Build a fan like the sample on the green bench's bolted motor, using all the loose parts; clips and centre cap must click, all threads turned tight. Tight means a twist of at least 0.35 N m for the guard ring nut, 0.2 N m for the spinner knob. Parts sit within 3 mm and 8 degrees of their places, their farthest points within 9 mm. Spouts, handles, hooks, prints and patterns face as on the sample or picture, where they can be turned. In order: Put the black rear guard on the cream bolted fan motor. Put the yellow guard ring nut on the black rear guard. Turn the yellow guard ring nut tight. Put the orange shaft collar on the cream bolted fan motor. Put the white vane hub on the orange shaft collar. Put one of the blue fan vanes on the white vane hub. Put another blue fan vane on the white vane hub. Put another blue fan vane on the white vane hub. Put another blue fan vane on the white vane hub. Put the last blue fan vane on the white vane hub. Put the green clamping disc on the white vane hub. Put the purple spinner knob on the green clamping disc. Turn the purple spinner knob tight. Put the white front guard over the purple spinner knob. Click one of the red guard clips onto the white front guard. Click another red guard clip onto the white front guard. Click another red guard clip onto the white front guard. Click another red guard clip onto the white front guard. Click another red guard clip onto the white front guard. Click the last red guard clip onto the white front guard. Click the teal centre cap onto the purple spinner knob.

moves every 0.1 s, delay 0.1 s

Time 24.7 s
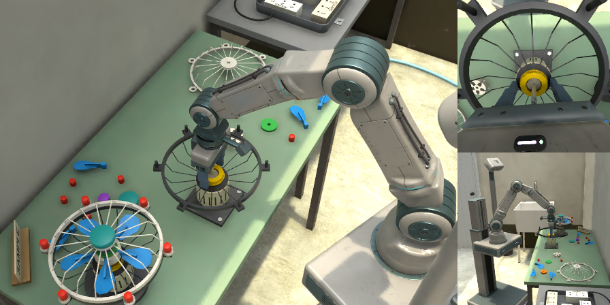C551 R486778458499600500455500411068e550666428

R500500500500444500500
R500500500501444500500
R500500500501444500500
R500500500500444500500
R500500500500444500500
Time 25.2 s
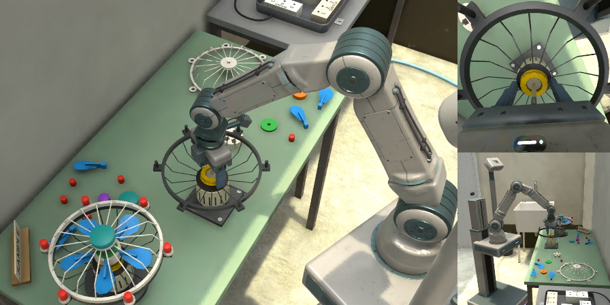C551 R486778458499600500561501421068e552666433

R501500500500445500500
R501499500500445500500
R500499500500444500500
R500500500501444500500
R500500500501444500500
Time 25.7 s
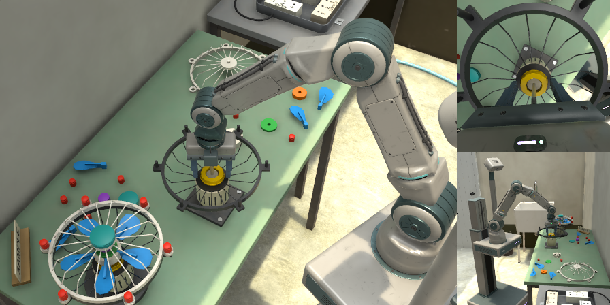C551 R486778458499600500600501500068e555667441

R500500500500444500500
R500500500500444500500
R500500500500448500500
R500499500500454500500
R500500500500467500500
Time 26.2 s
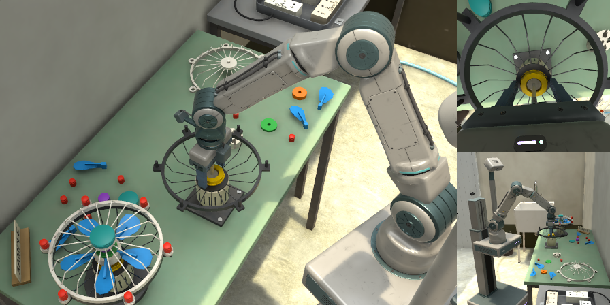C551 R486777458499600500547500588068e558668449

R500500500500485500500
hold
R500500500500500500500
R500500500500500500494
Re501502504
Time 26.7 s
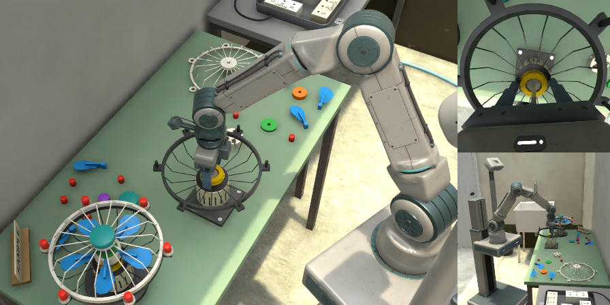C551 R486777458499600500527500596068e559669451

hold
R501500501500500500494
hold
R501500500500500500494
hold
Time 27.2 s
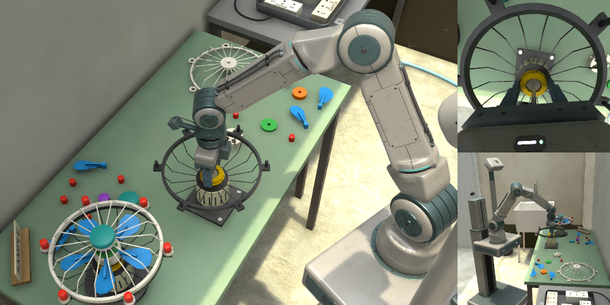C551 R486777458499600500527500596055e559669452

hold
hold
R500500500500500500494
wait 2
R500500500500516500500
R500501500500533500500
R500501500500546500500
R500501500500552500500
R500501500499555500500
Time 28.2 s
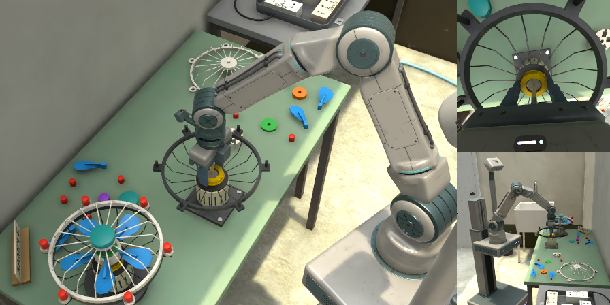C551 R486778458499600500562500578055e558668449

R500501500499556500500
R500501499500556500500
R500501499500556501500
R500501499500556501500
R499501500500556501500
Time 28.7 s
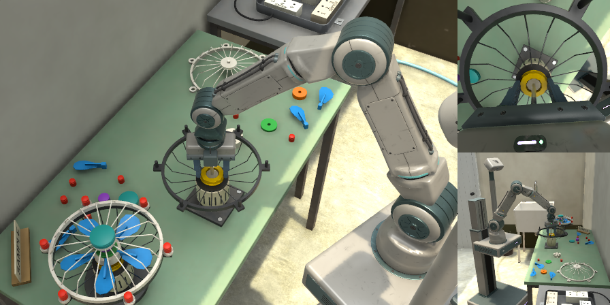C551 R486778458500600500600500499055e555667442

R499501500500557501500
R499501500500557501500
R499501500500556501500
R499501500500556501500
R499501500500556501500e494500484
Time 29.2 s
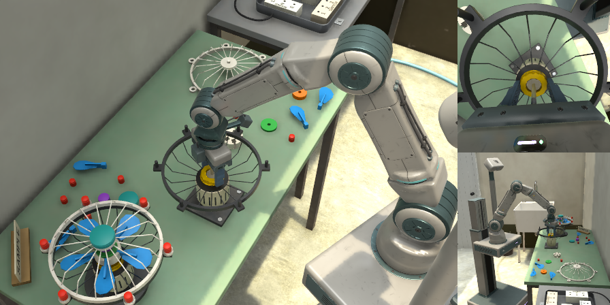C551 R486778458500600500550500414055e553666435

R499501500500556501500
R499501500500556501500
R499501500500556501500
R499501500500556500500
R499501501500556500500
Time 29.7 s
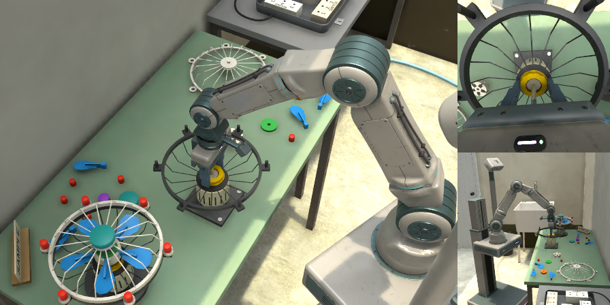C551 R486778458500600500444500417055e550666428

R499501501500556501500
R499501501500556501500
R499501501500556500500
R499501501500556500500
R499501501500556501500e492503484
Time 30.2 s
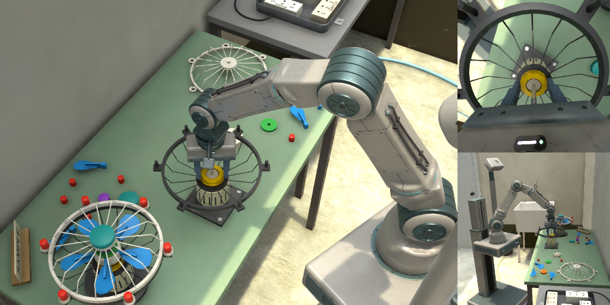C551 R486778458500600500400500504055e547667421

R500502501499556501500
R500502501499556500500
R500502501500556500500
R500502501500556500500
R500502501499557500500
